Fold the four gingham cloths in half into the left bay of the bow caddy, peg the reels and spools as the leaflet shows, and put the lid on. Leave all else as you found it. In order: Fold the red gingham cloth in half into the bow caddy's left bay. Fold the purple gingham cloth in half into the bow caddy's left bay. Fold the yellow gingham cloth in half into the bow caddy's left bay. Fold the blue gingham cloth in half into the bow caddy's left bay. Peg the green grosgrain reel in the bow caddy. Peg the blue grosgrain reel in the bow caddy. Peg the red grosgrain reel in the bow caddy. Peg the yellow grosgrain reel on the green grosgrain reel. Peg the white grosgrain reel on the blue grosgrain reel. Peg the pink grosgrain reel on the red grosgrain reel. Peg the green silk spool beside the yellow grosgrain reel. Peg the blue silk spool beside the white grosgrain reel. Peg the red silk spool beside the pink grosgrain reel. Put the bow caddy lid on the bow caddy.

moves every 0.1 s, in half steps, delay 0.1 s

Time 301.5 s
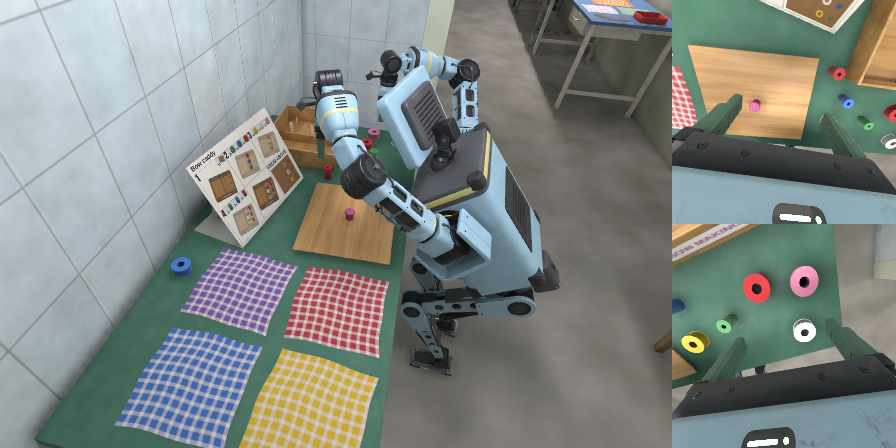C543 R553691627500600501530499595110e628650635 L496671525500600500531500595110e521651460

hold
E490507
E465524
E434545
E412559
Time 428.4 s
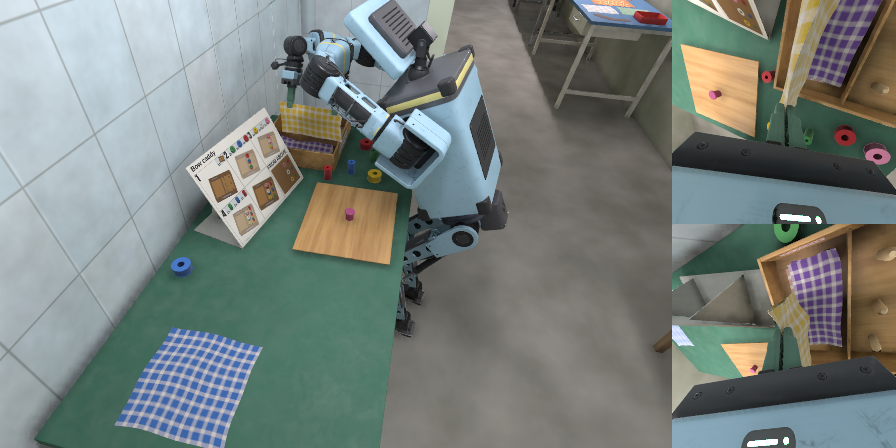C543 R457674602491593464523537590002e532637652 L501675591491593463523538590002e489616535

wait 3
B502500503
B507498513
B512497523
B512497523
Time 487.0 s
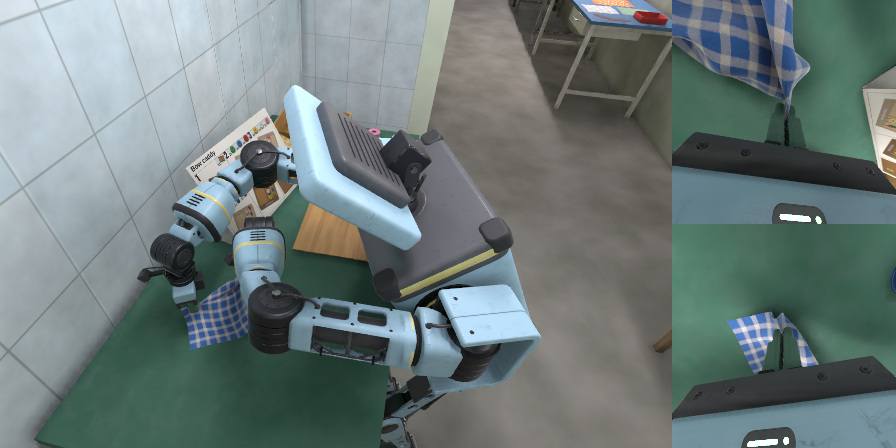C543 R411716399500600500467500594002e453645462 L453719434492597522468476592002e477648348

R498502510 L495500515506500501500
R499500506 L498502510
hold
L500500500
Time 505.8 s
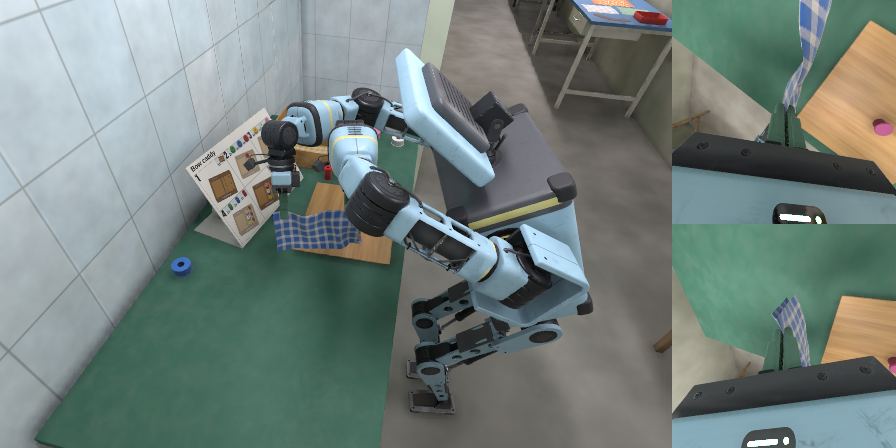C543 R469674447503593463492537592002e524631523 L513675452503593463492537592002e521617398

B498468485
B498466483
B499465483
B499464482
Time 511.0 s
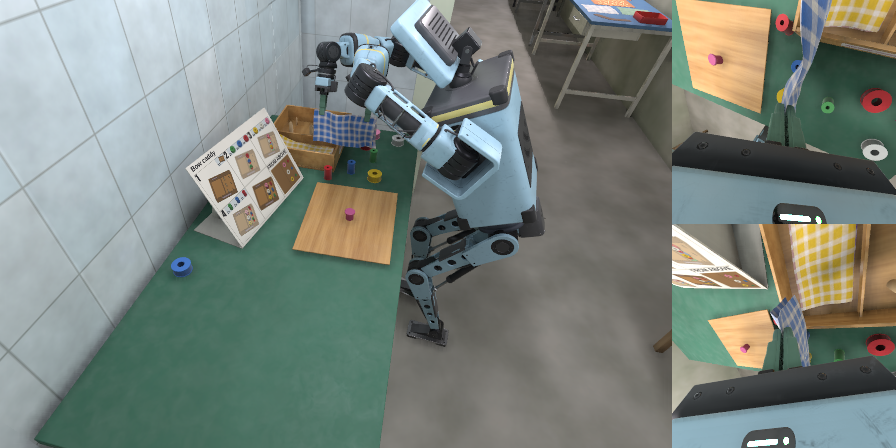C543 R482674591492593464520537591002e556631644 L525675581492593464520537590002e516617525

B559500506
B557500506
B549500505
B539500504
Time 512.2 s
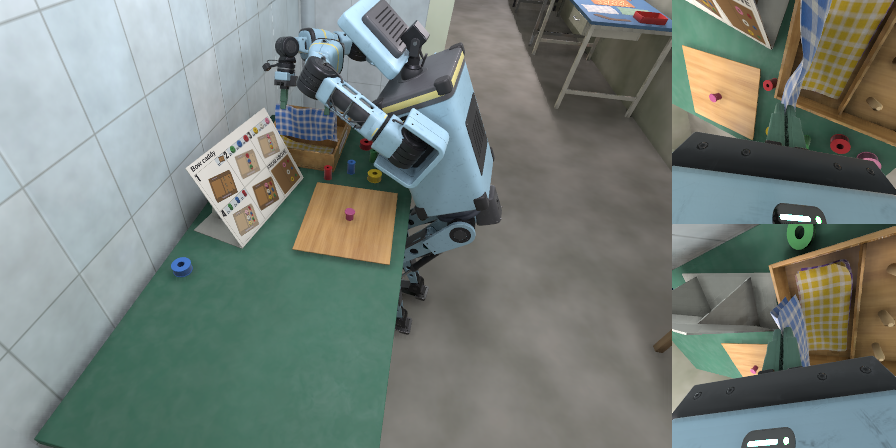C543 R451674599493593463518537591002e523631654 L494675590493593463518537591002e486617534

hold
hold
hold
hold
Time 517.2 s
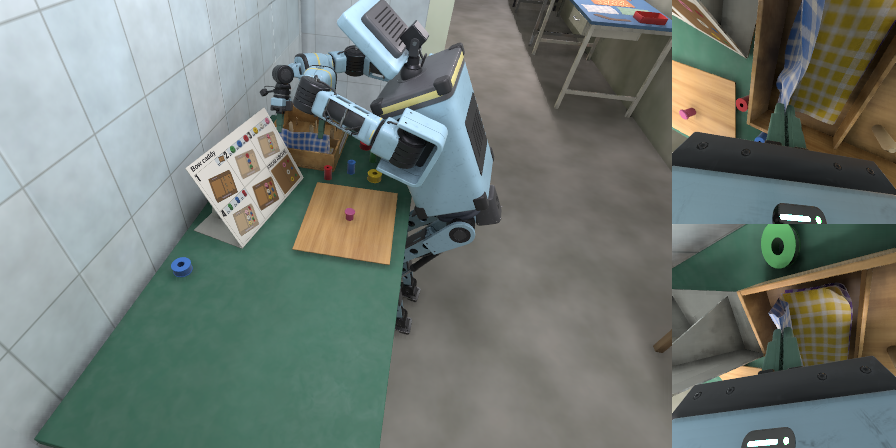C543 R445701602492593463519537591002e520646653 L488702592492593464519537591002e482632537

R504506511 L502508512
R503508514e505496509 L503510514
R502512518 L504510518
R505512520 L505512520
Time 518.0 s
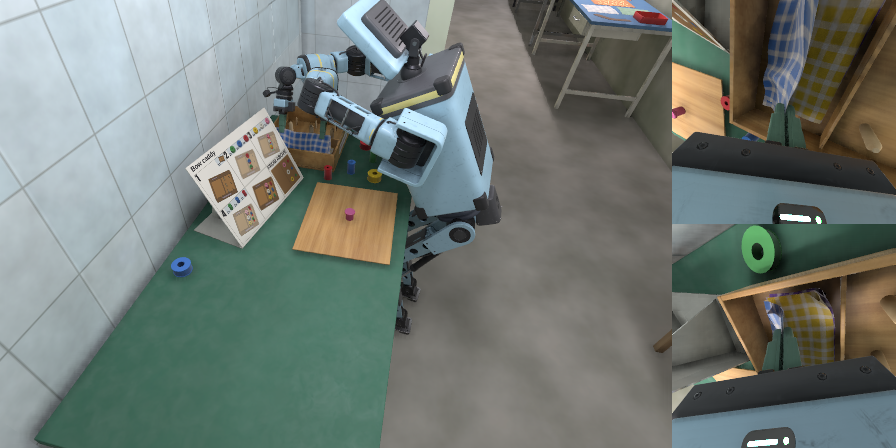C543 R447706609492593463519537591002e523648658 L490707599492593463519537591002e485636544

R503518514 L503518514
R503518514 L503518514e510506516
R503518514 L503518514
R502518512 L502518512
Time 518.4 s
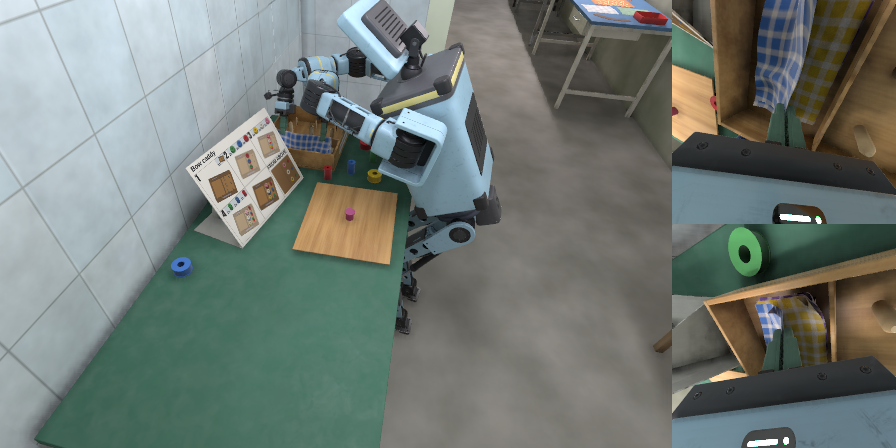C543 R447709611492593463519538591002e523650659 L490711602492593463519537591002e487639548

R504520511 L501520510
R503520509 L501520510e503524508
R501520508 L503520509e501532508
R501518508 L503518508e502524506
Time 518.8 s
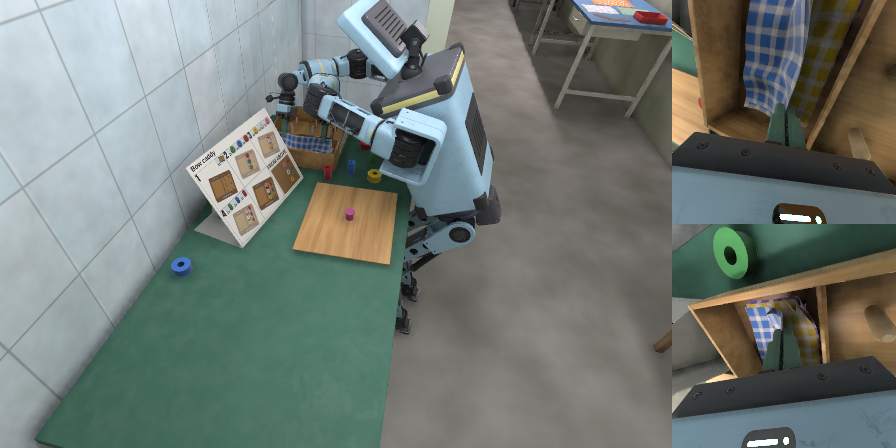C543 R448714614492593463519538591002e524653660 L491715604492593464519537591002e488644550

R502514506 L502514506e501518504
R501508504 L499508504e502510506
L501506502e501506504
Le501500504
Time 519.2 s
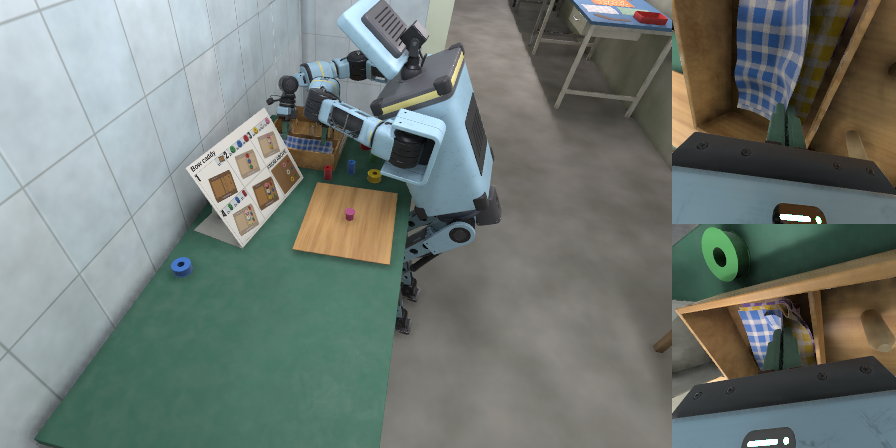C543 R448716615492593463519538591002e524654661 L491717605492593464519537591002e488646551

hold
hold
R500502500500500500514 L500502500500500500515
hold
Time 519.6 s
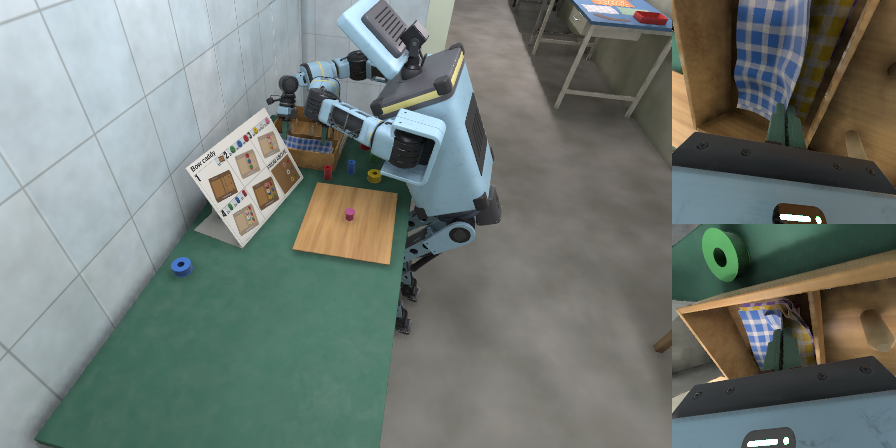C543 R448716615492593463519537591013e524654661 L491717605492593464519537591011e488646551

hold
hold
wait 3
Le497512499
Le495524498
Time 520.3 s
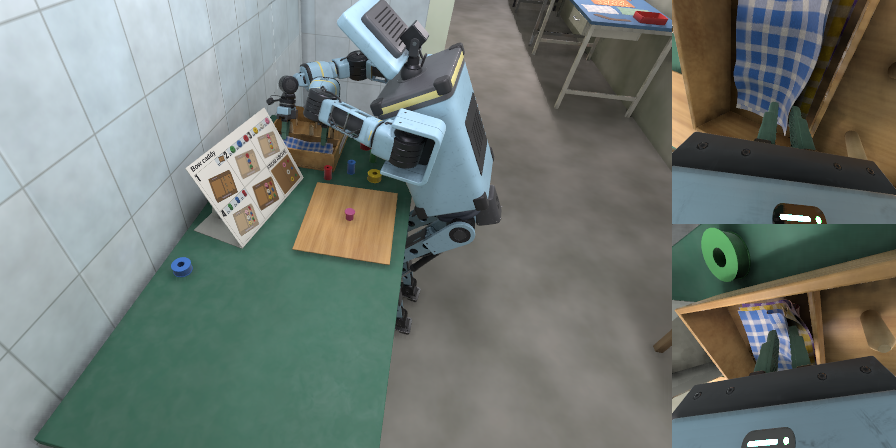C543 R448716615492593463519537591016e524654661 L491717605492593464519537591017e488647551

Le494528496
R499496503 L498496501
R499490504 L499490503
R502486506 L501486504
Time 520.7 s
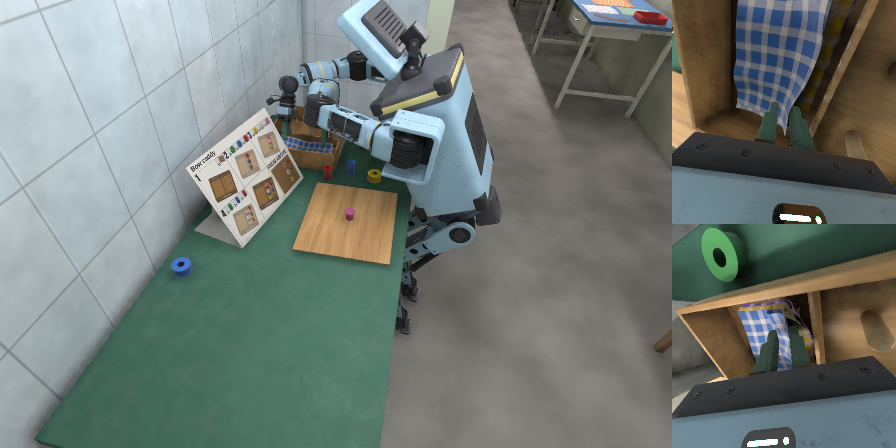C543 R448716615492593463519537591016e525654661 L491717606492593464519537591017e488650550

R502482506 L502482506
R501478508 L501478508
R501476508500500500503 L501476510
R503472508502500499500e503476503 L503472508
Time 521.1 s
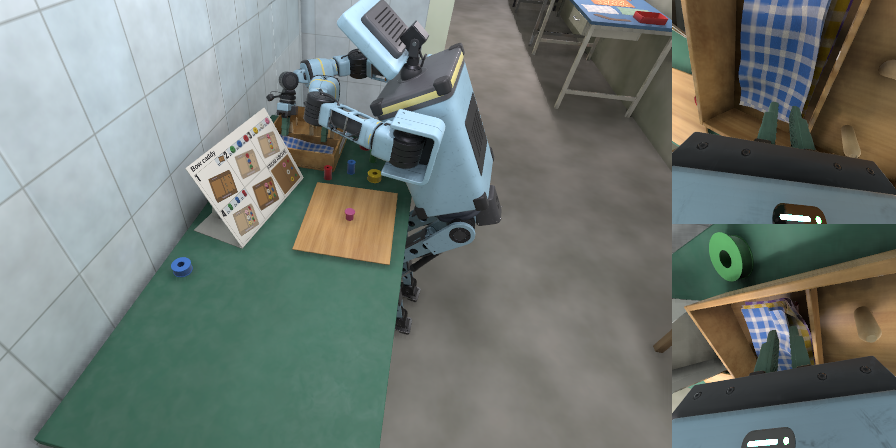C543 R448711617492593463519537591016e525652662 L491713607492593464519537591017e488648551

R502464506504500499506 L503466508504500499508
R501454504508500497500 L501454504509500497500
R500444500514500497506 L500442500514500497508
R499438498518500496500 L498436494516500496500
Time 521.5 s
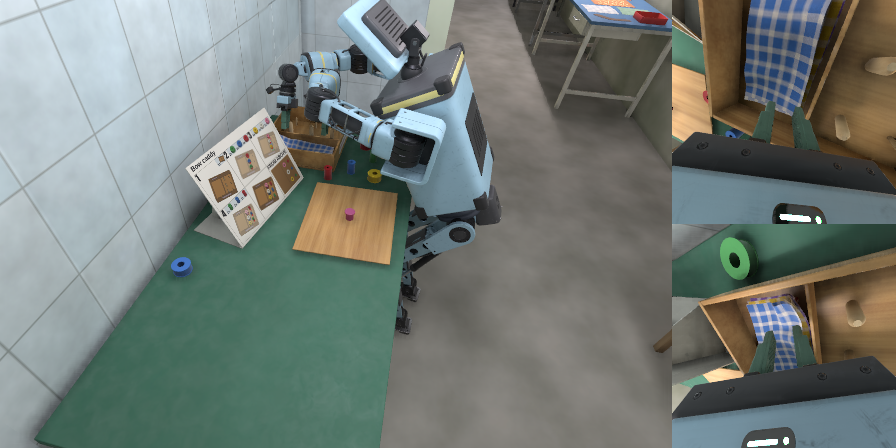C543 R449703618493594467520533592031e525644661 L492704608493594468520533592030e487643548

R503438501518500496505 L499436492518500496506
R508448510516500496500 L496442478516502496500
R513460519514502497505 L494446460514504497504
R517472524511502496500e510468503 L491452439511506496500e463474422
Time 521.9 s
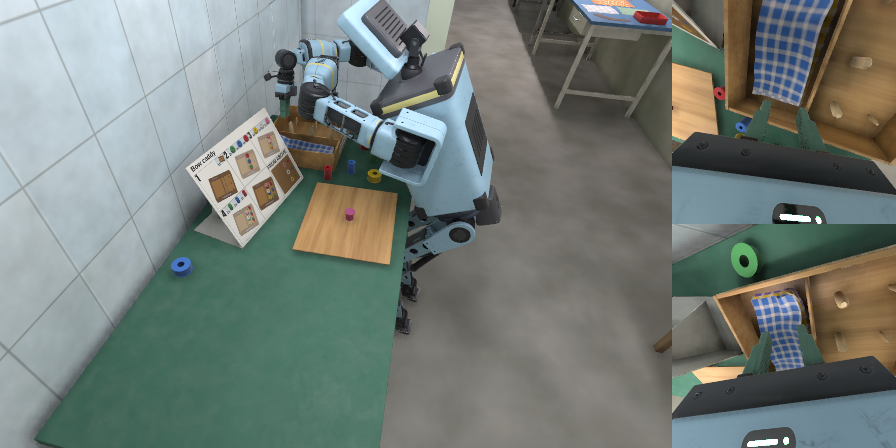C543 R450690619495598480521521596041e525636659 L491690605495598480522521595040e481637537

R518480527511502496504 L489460427509506497504e467476414
R521486529511502496500 L491466422509506497500e470486411
R522488532509502497504 L491464422509506497504e475488407
R525488534510502499500 L489466423509506497500e481490405
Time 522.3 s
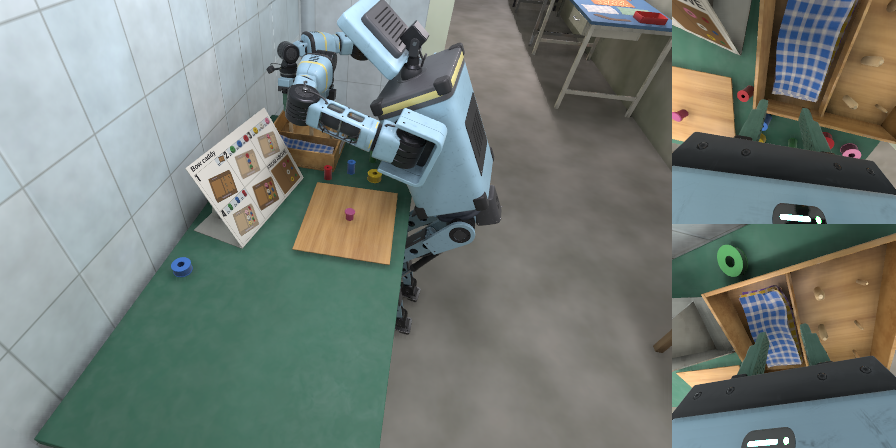C543 R454686625498599488523512597049e528631661 L489681589497599489526512596048e474633517

R525488534510502499504 L489466421509506497504
R525488534509502497500 L489466423508506497500
R524488532509504497504 L489466421508506497504
R530490532509506497500 L491470420507506495500
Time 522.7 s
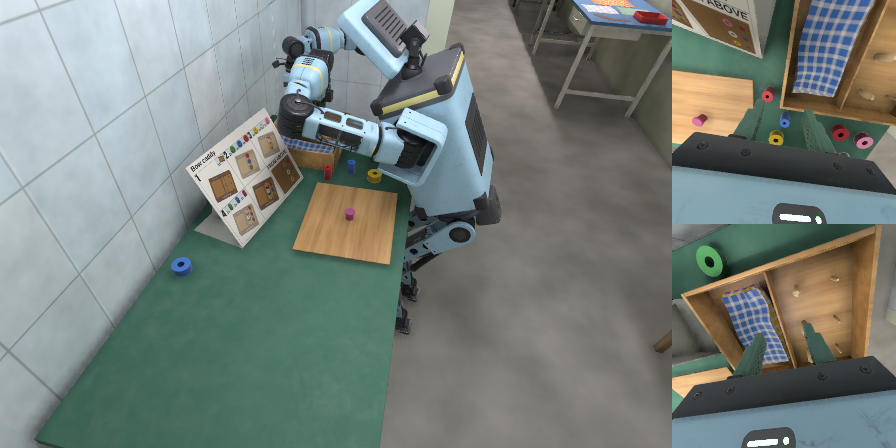C543 R460683633499600496525505597057e532628666 L487674572498600496531504595056e472632496

R537490533508506497505 L488472419505504496500
R542488534504510499500 L487476417e517488411
R550490533502514499504 L487478416500500500504e527476410
R554490532499516498500 L487480416e529486415
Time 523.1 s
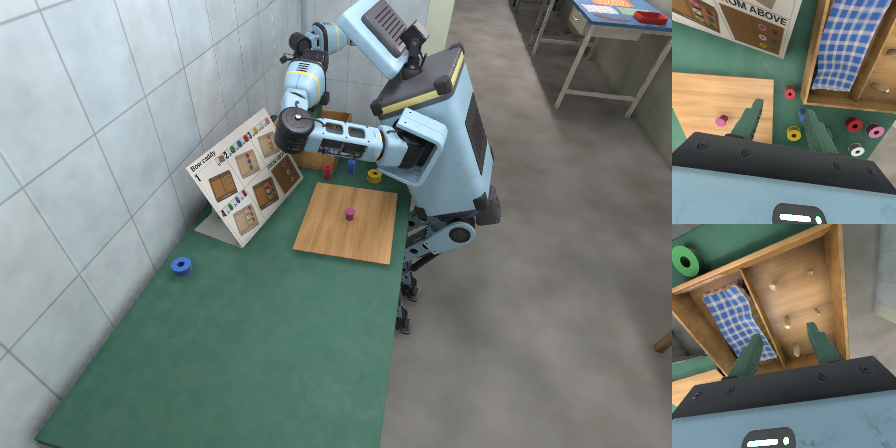C543 R468681640500600500532500595066e540625674 L484668554500600500533500594060e476630476

R556492531499516498505 L485482416e528504418
R556490531500514500500 L485482416e529508428
R556492533499514498503 L484482414498500501504e534510424
R553492530499514498500 L486482418
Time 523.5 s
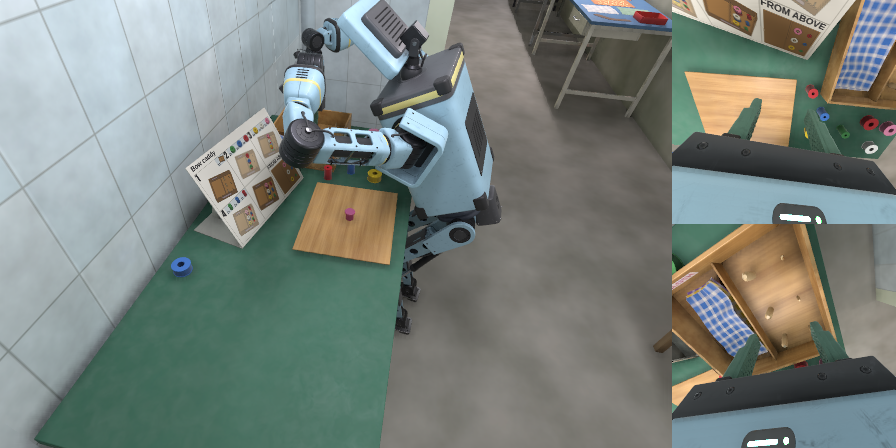C543 R480679647499600500542500591074e551624682 L481663535500600501533499594064e483631458

R550494527499514498500 L488484424
R540494522500512500500 L489486438
R530494519500508500500e531496515 L492490454
R519498512499504498500e517494507 L494494472
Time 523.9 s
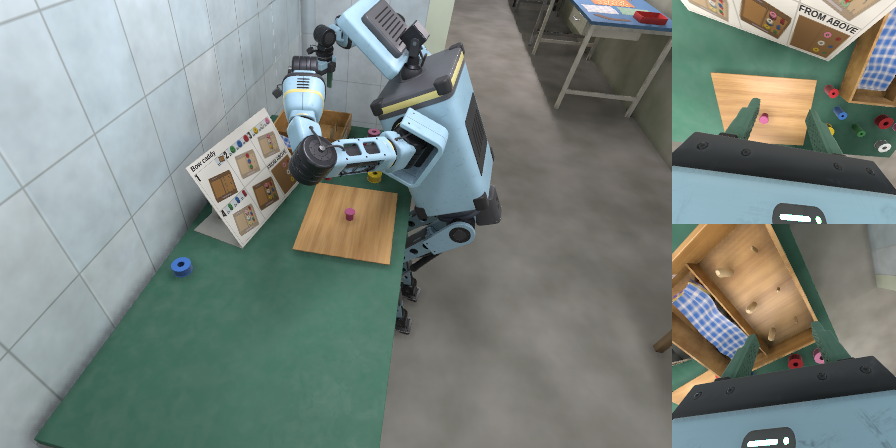C543 R490677653499600500551500586074e560624688 L478660520500600501534500594064e490634448

R506498504499502498503
R500500500
hold
hold
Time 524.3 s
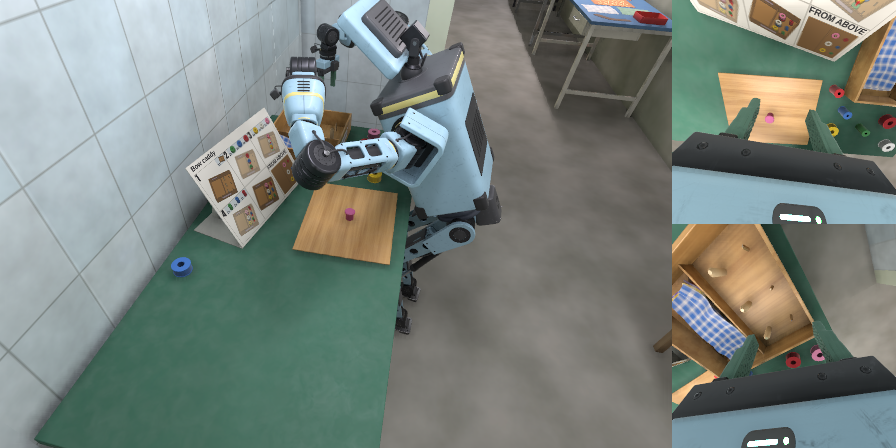C543 R492677654500600500552500585077e561623688 L478660518500600500534500594064e490634447

hold
B500500502
B499500513
B498500529
B497499546
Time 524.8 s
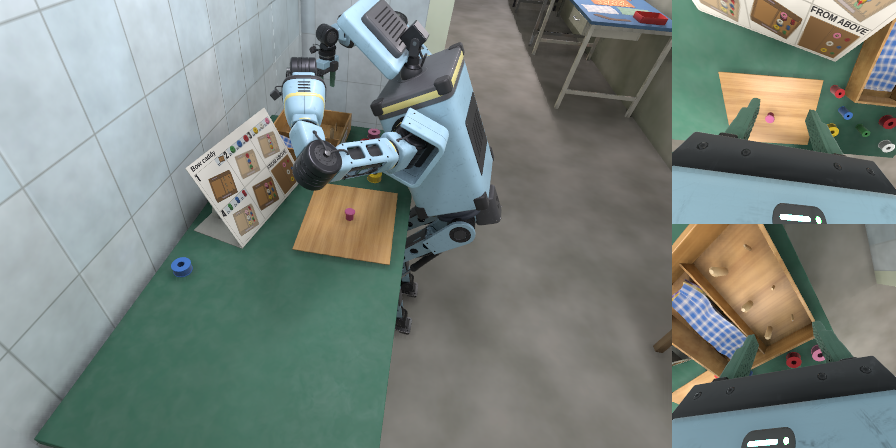C543 R489677651500600500550500587077e556623686 L479660515500600500531500595064e495634443

B496499558
B496499563
B496499562
B497499554
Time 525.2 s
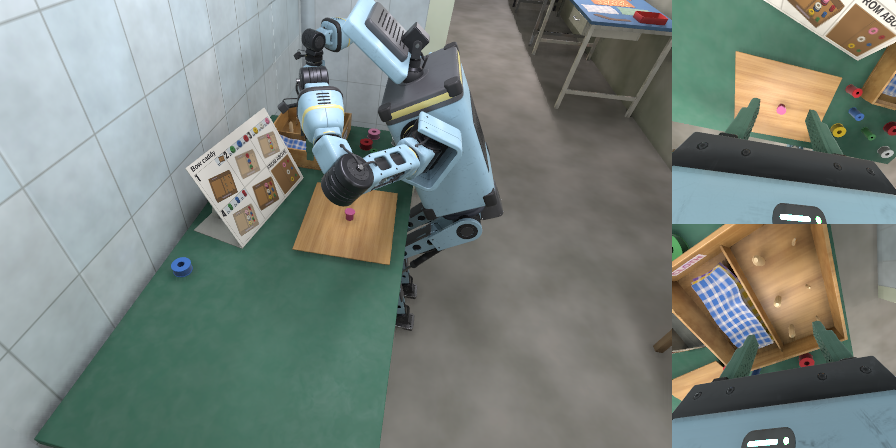C543 R475677631501600500534500594077e533623677 L489660495500600500514500599064e518634427

L500500500500500498500 B497499542
B498500525
hold
hold
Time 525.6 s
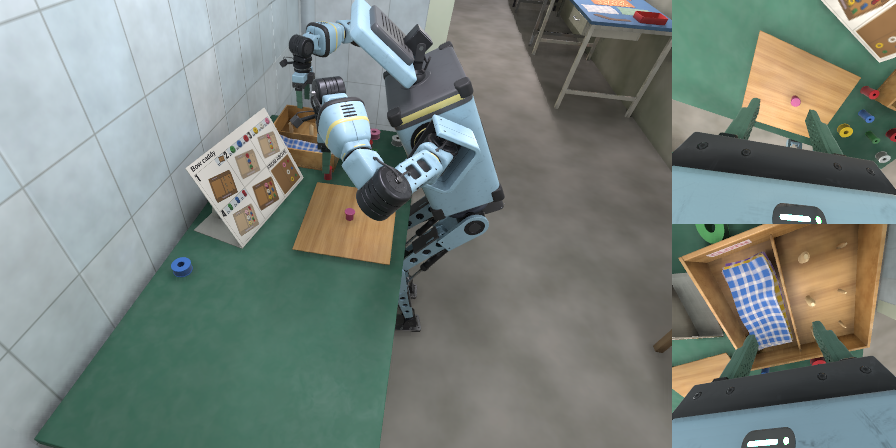C543 R468677618501600500524500597077e524623672 L497659484500600500503500600064e530634421

hold
hold
hold
E499500
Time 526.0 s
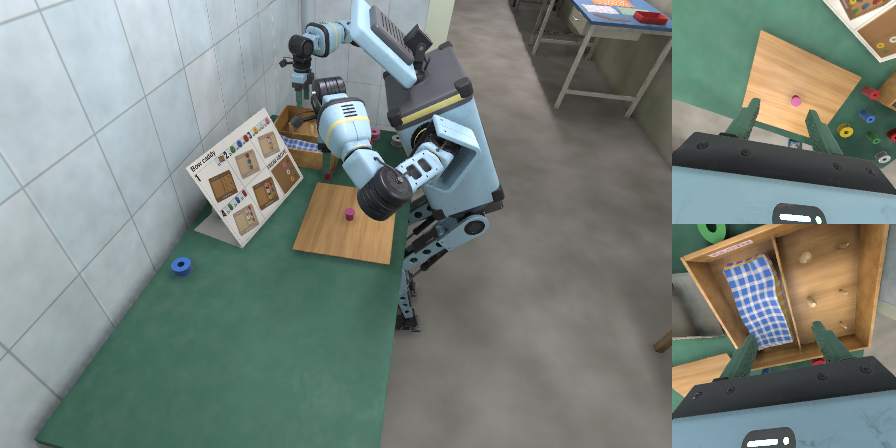C543 R468677618500600500524500597077e524623672 L496660485500600500503500600064e530634421

E485502
E459505
E430509
E415511
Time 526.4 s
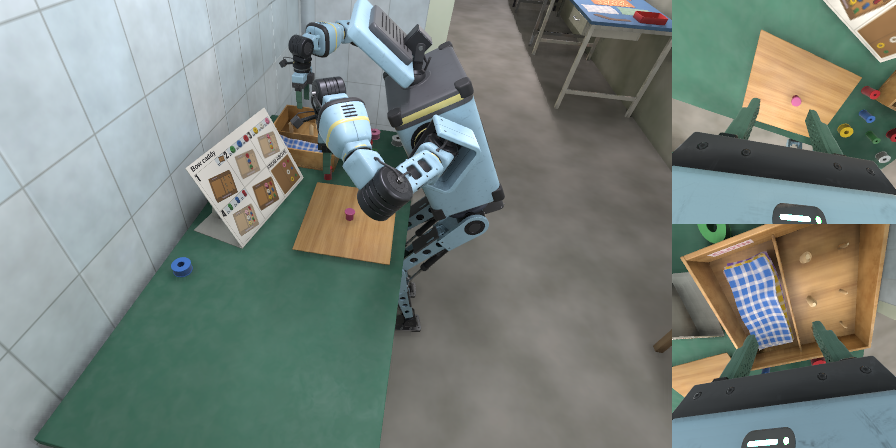C543 R468677618500600500524500597077e524623672 L496660485500600500503500600064e530634421

E422510
E448506
hold
hold
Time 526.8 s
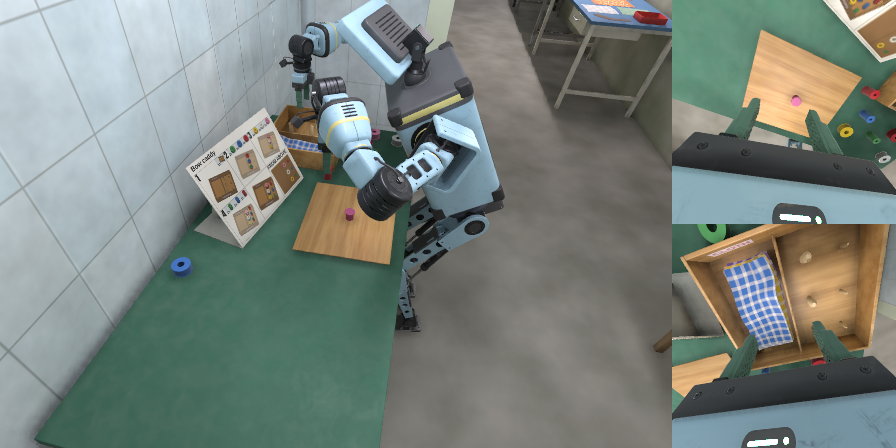C543 R468677618500600500524500597077e524623672 L496660485500600500503500600064e530634421

hold
hold
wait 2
R485504496501500502500
R467508492
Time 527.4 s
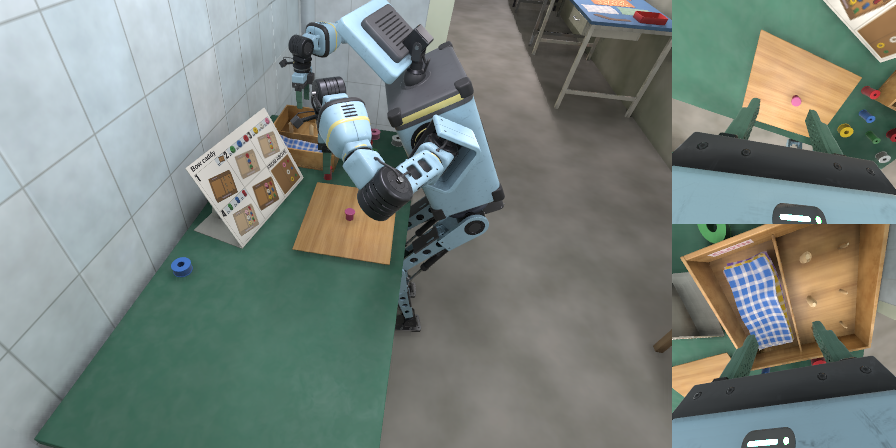C543 R468677618500600500524500597077e523624671 L497660485500600500503500600064e530634421

R448512485500498504500
R433514482502498508500
R424518482502498508500
R421518479502498508503e458504447
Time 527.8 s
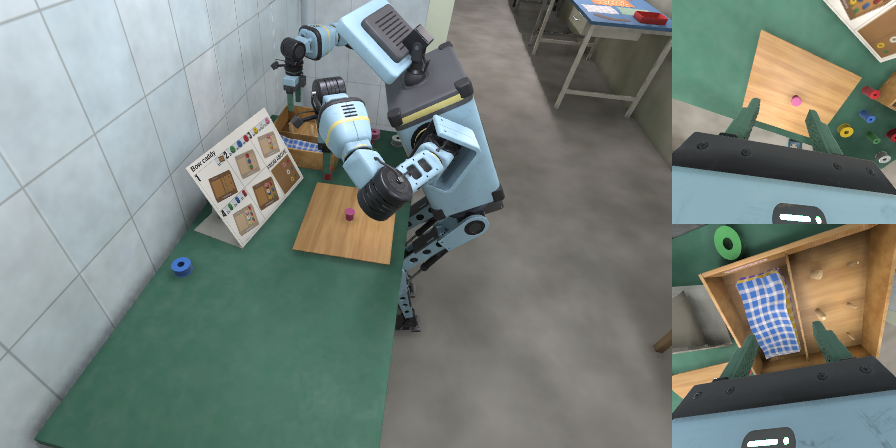C543 R456680615496600501523500597077e515626663 L496660485500600500503500600064e530634421

R416520479503498510500
R418520478503498510500
R423526480502498508500
R430530481502498508500
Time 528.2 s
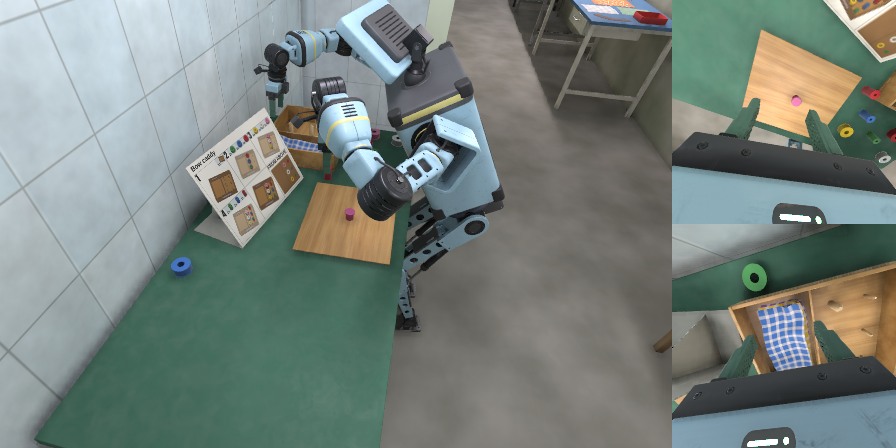C543 R438684610491600502521500598080e506629651 L496660485500600500503500600064e530634421

R443534483501500506500
R455536486
R463538489502500504500
R465538488
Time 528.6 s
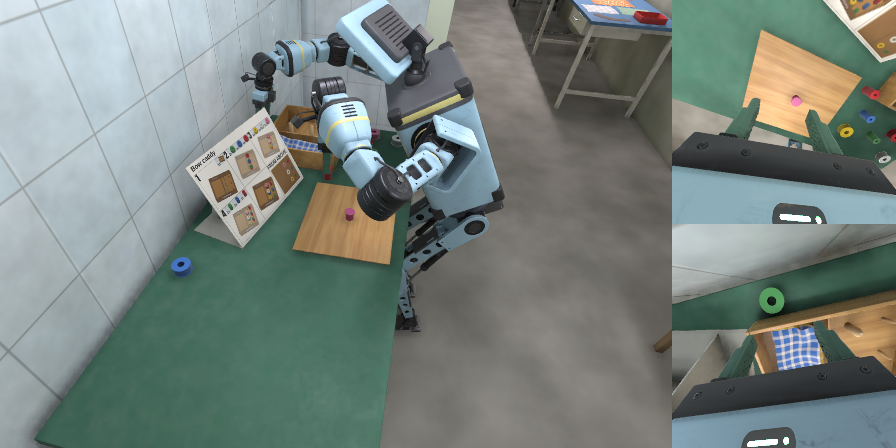C543 R426692607488599502521500598080e501636641 L496660485500600500503500600064e530634421

R470536488e485520461
R472534489499500503500
R478528491
R484522495
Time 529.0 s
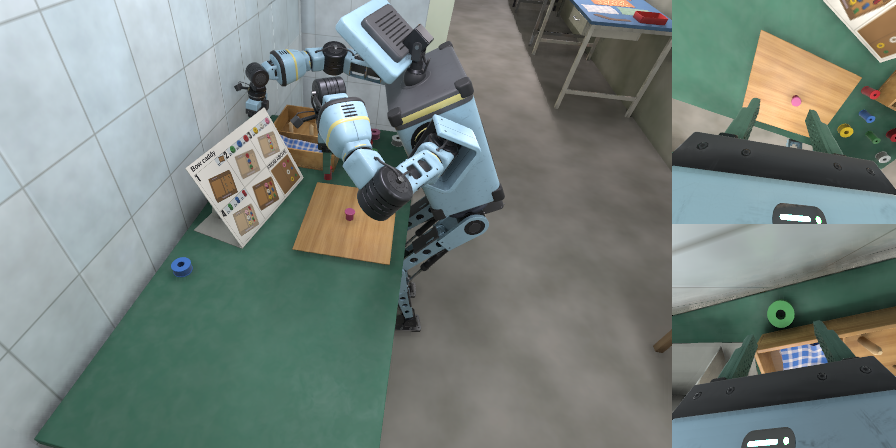C543 R420700604487599503521500598080e498641633 L496660485500600500503500600064e530634421

R490510498
hold
hold
R500508500
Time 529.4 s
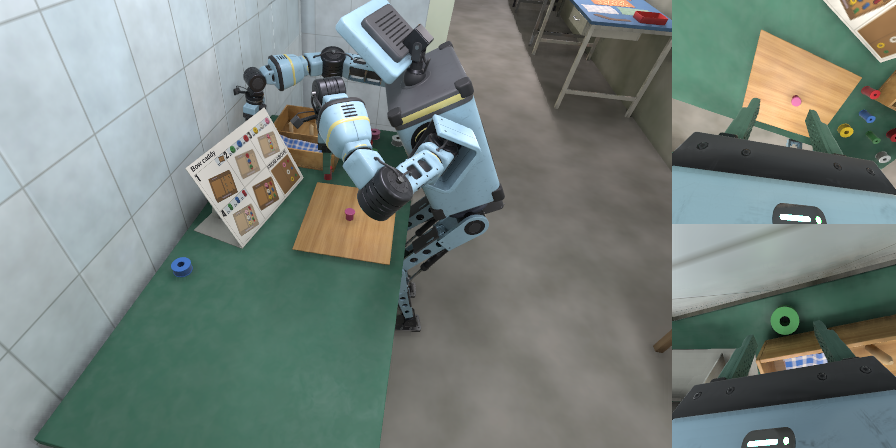C543 R418702604487599503521500598080e497642631 L496660485500600500503500600064e530634421

R497518499
R497528499
R497534499
R496540500
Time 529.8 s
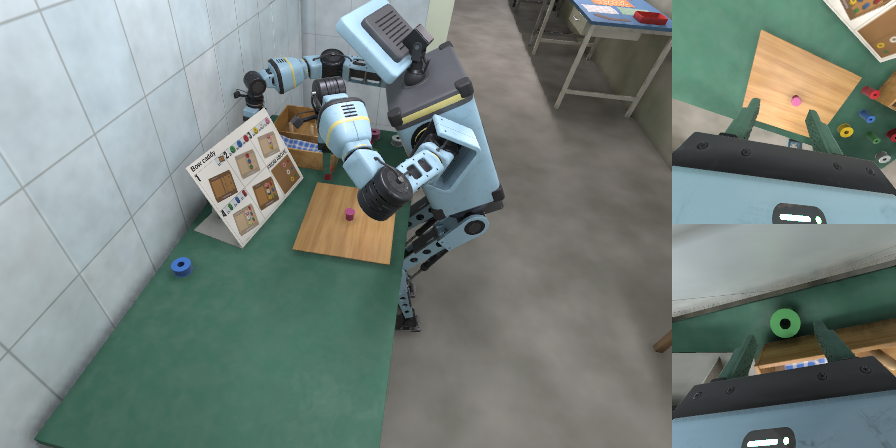C543 R418707603487599503521500598080e497645630 L496660485500600500503500600064e530634421

R496540500
R497538499
R498532501
R500530500
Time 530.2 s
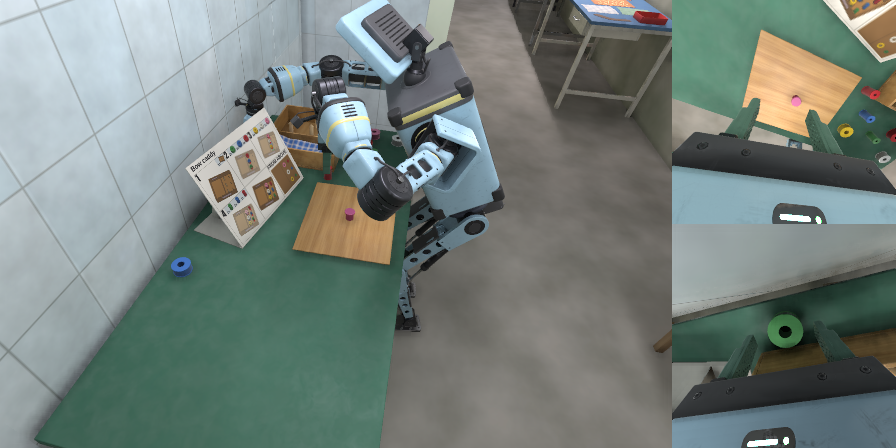C543 R417716603487599503521500598080e496650629 L496660485500600500503500600064e530634421

R500526500
R500526500
R500526500
R500524500
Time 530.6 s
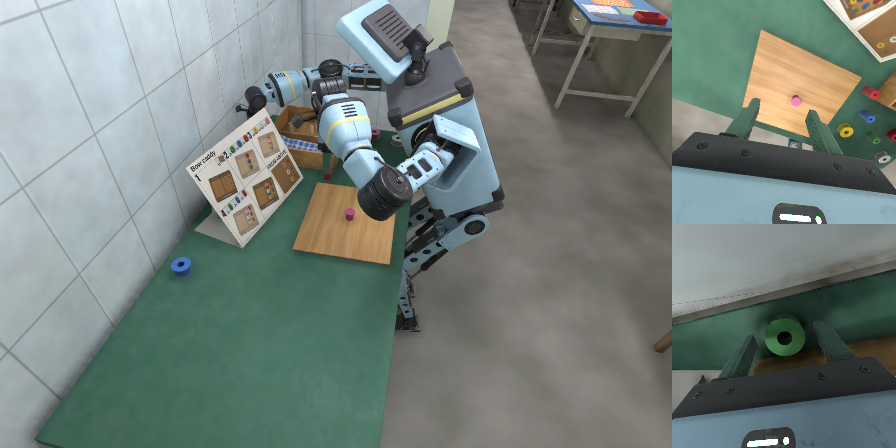C543 R417721603487599503521500598080e496654628 L496660485500600500503500600064e530634421

R500522500
R500518500
R500512500
R500506500
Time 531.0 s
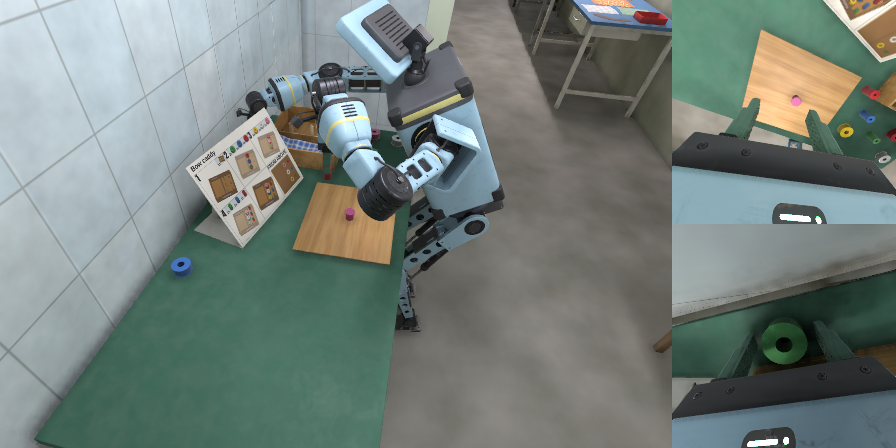C543 R417725603487599503521500598080e496656627 L496660485500600500503500600064e530634421

hold
hold
R500500500500500500495
hold
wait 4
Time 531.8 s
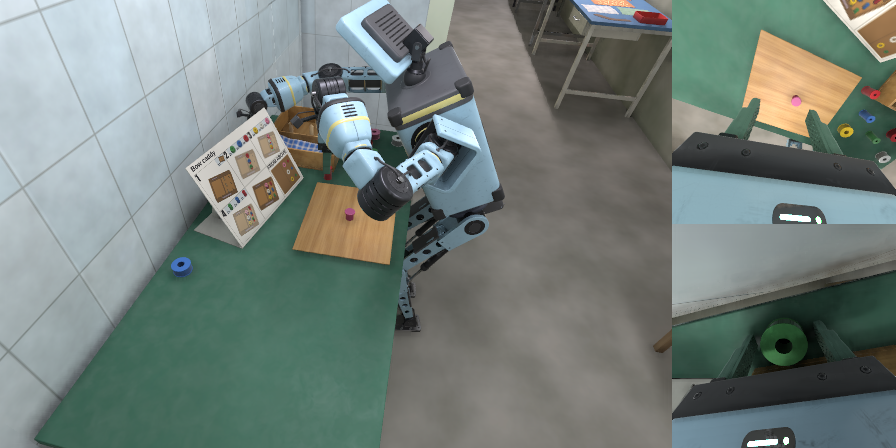C543 R417726603487599503521500598075e496656627 L496660485500600500503500600064e530634421

R500500500500500500495
hold
R500500500500500500495
hold
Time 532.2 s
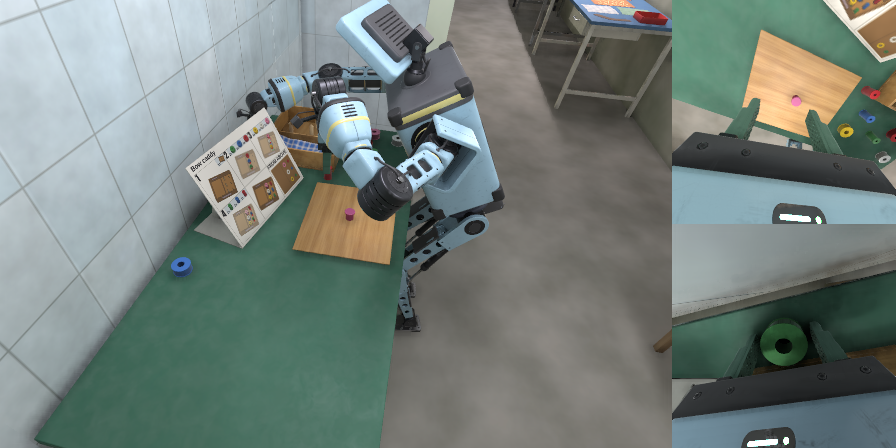C543 R417726603487599503521500598065e496656627 L496660485500600500503500600064e530634421

R500500500500500500495
hold
R500500500500500500495
hold
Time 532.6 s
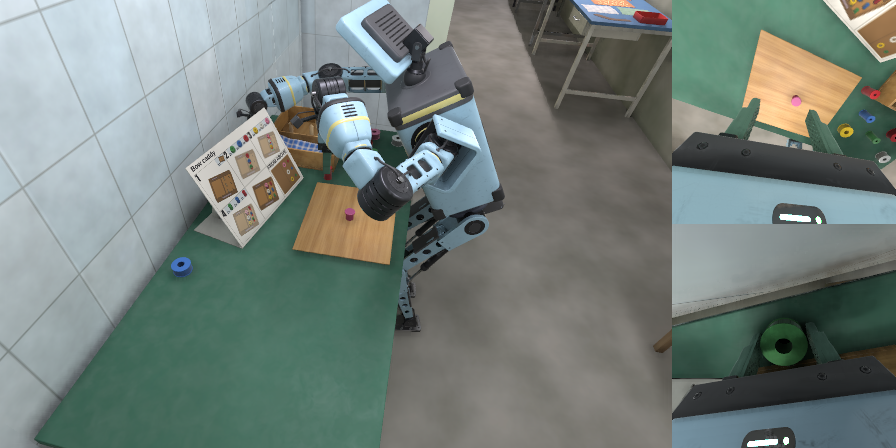C543 R417726603487599503521500598056e496656627 L496660485500600500503500600064e530634421

R500500500500500500495
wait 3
R500490500
R500480500e500480504
R500468500
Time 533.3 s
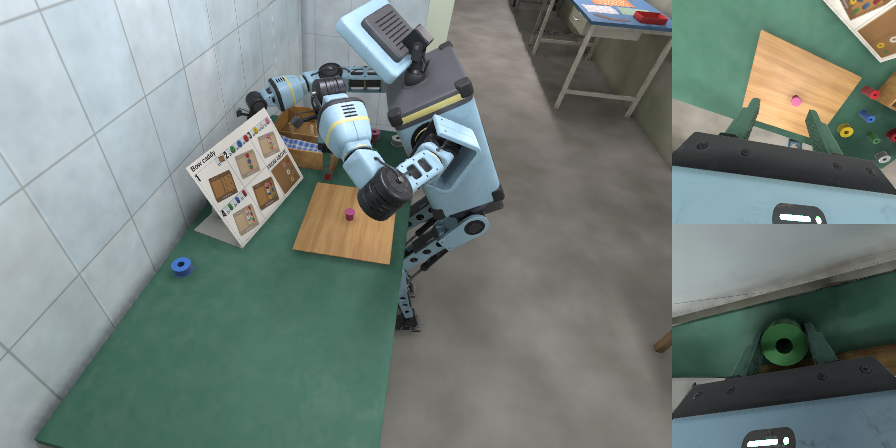C543 R417724603486599503521500598056e496654628 L496660485500600500503500600064e530634421

R500460500
R500454500
R500454500
R500452500
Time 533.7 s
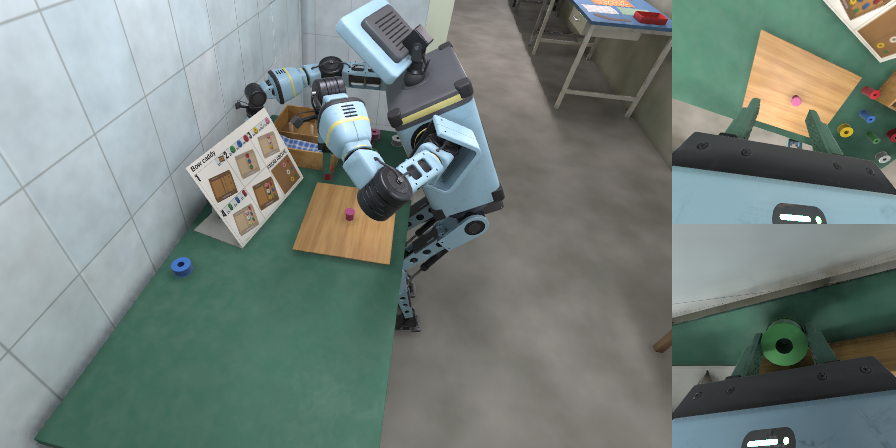C543 R417714603486599503521500598056e496649629 L496660485500600500503500600064e530634421

R500450500
R500450500
R500452500
R505452502
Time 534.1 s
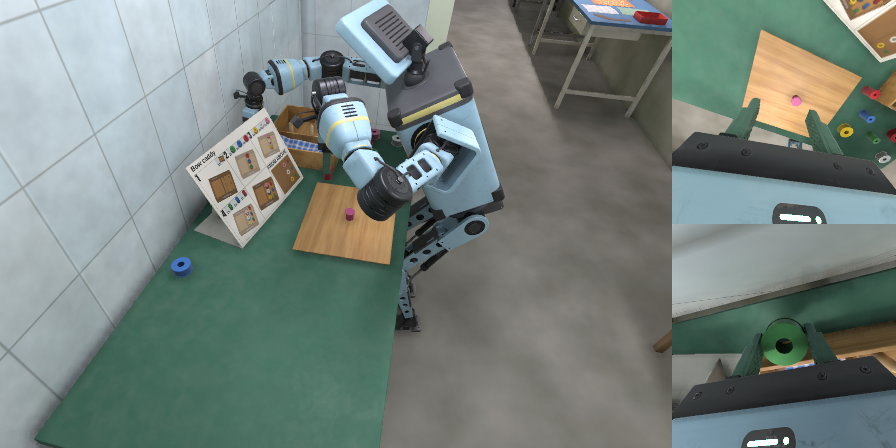C543 R417703603486599503521500598056e497644630 L496660485500600500503500600064e530634421

R514454506e508462521
R537458515
R561464524
R577474529
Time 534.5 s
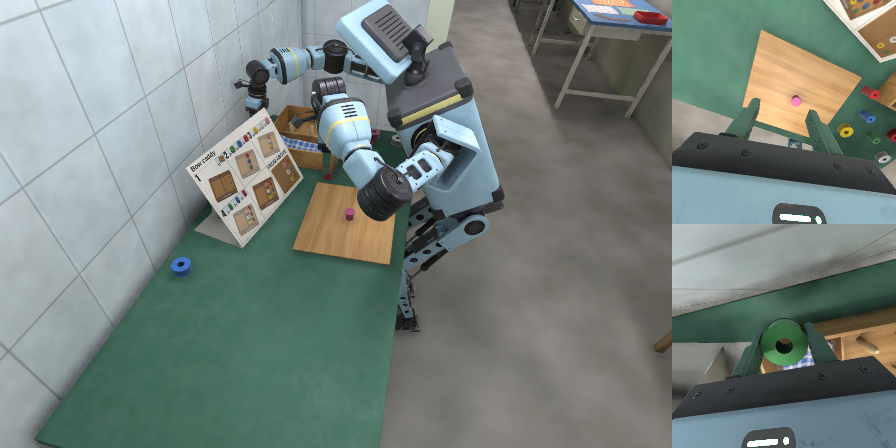C543 R425694606486599503521500598056e501635641 L496660485500600500503500600064e530634421

R583480533
R583482533
R582484531e549478572
R582484531e552476566
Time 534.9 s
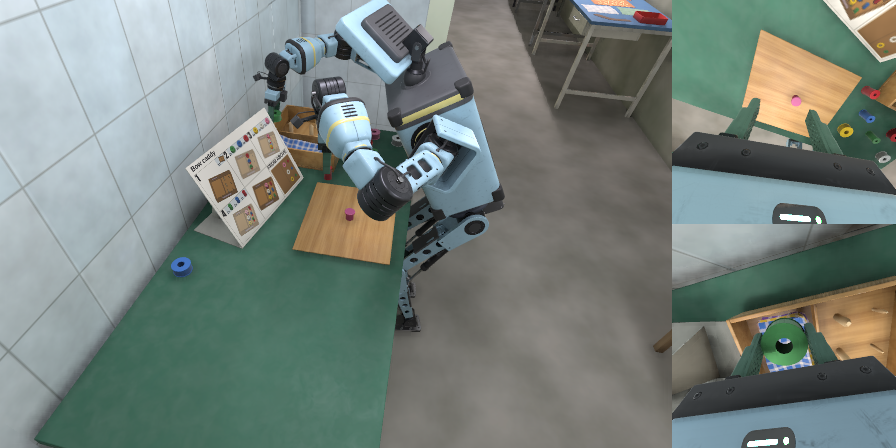C543 R443690614485599503521500598056e511629660 L496660485500600500503500600064e530634421

R583484533
R584486530
R582492527
R579496524501500497500
